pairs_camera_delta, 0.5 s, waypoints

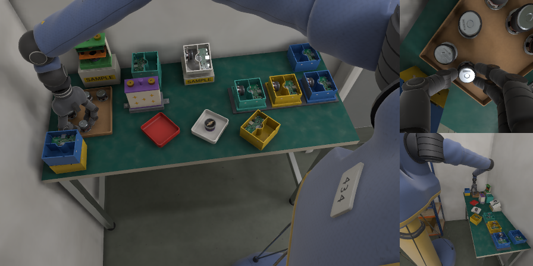R -420 -35 1135, 1 52 86, 67 -64 38, 30, tips 0 -28 177, 15 25 178, -15 25 178. Base. Camera 980, -1 -52 -85

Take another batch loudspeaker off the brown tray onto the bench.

position x=+4 y=-8 z=-17 rotation rx=+0.0 ry=+2.1 rz=+3.4 grip=-16 thumb thumb_x=+0 thumb_y=+8 thumb_z=-2 index index_x=+0 index_y=-5 index_z=-1 middle middle_x=+0 middle_y=-7 middle_z=-2 | base forward=+0 left=+0 turn_left=+0.0
